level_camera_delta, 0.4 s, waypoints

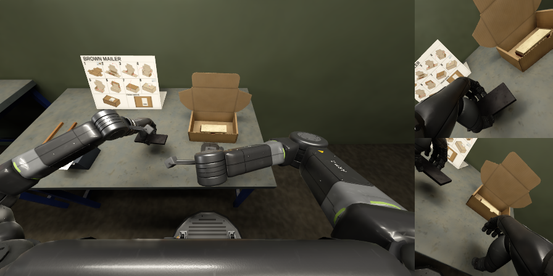R -1 488 240, 0 100 0, 6 0 100, 63, tips 15 8 124, 21 85 125, 4 86 125, -13 86 121, -27 88 109. L -254 498 373, 0 100 0, -13 0 -99, 45, tips 15 -16 124, 21 -76 125, 4 -76 125, -12 -75 122, -27 -71 109. Base. Head 0 52. Camera 616, 0 80 59, 100 0 0

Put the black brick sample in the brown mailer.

R500499500500500500501t500500500i500500500m500500500r500500500l500500500 L590490540500499501484t500478496i500513498m500508498r500503500l500500500 B500500500 E499500
